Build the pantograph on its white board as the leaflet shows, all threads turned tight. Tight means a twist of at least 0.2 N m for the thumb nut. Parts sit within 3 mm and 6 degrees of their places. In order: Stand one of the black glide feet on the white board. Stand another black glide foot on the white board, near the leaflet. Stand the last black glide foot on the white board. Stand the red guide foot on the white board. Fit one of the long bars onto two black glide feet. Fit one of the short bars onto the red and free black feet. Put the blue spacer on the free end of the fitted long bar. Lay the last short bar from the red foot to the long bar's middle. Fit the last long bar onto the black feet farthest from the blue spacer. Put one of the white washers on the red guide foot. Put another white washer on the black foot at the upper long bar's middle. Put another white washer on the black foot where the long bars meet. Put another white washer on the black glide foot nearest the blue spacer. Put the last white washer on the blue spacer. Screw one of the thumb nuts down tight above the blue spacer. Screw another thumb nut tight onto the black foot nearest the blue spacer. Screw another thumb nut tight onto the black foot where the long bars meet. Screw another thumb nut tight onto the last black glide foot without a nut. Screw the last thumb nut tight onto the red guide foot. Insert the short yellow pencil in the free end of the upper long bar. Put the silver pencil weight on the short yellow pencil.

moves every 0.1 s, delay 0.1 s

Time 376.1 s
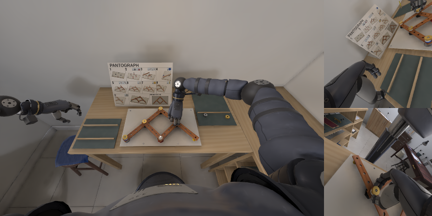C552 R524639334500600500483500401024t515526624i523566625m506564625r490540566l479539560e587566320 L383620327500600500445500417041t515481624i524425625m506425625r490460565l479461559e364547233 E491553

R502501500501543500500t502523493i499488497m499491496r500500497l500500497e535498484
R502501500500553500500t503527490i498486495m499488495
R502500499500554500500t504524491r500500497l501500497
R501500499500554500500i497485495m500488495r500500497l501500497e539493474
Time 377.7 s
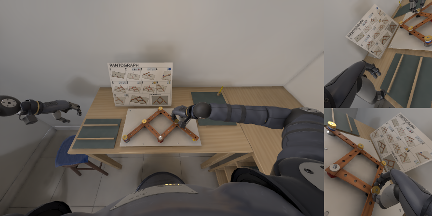C552 R525640334501600499446501584017t514531623i524564625m506562624r490541557l478541551e614580295 L383619327500600500444500417041t515481624i524425625m506425625r490460565l479461559e363547233 E491553

R499500499501553500500
R498500500501553500500t504522492i498486496m500490496
R498500500500544500500t502510497i499494498m500495498r500499500e459528511
R499499499500531500500t500499500i500501500m500501500l500499501
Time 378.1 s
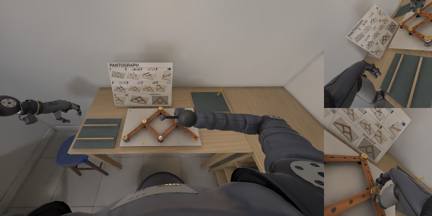C552 R524640334500600500521500598017t514531623i524564625m506562624r490543556l478542551e598594299 L383619327500600500445500417041t515481624i524425625m506425625r490460565l479461559e363547233 E491553

R499500499500523499500t500498500i500502500m500502500
R499500500500521499500t500497500i500503500m500503500e478510505
R497500500500520500500t501497500i500503500m500503500e482491518
R498500500500516500500e489476526
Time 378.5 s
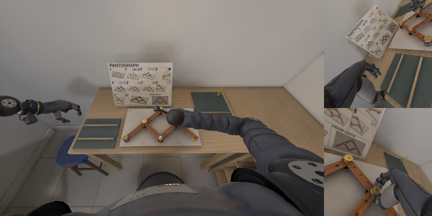C552 R524640334500600499554501584023t514528623i524567625m506566624r490541556l478541551e589597303 L383619327500600500445500417041t515481624i524425625m506425625r490460565l479461559e363547233 E491553

Rt500499500i500501500
R501499500500502500500
Rt500499500m500501500r500500503l500500502
Rt500498501r500499504l501499503
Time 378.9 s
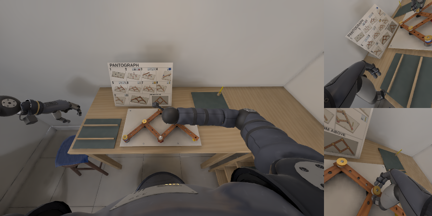C552 R524640334500600500563500577026t514526623i524569625m506567625r490541556l478541551e588592307 L383619327500600500444500417041t515481624i524425625m506425625r490460565l479461559e364547233 E491553

Rm500502501r500499507l501498504
R500500501500496500500i500501500l501499505
R500500500500477500500r500500504e519485500
R501500500500457500500t501500500l500500503
